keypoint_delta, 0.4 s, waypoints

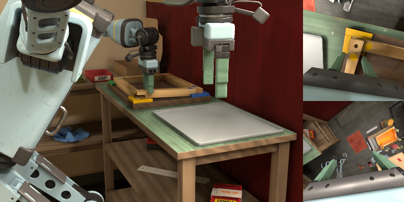R 121 170 775, 0 100 0, 6 0 -100, 110. L -19 357 1571, 0 100 0, -32 0 95, 50. Base. Camera 428, 0 25 97, 100 2 0

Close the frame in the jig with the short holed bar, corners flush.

L499507500500500500500500500 B500500500
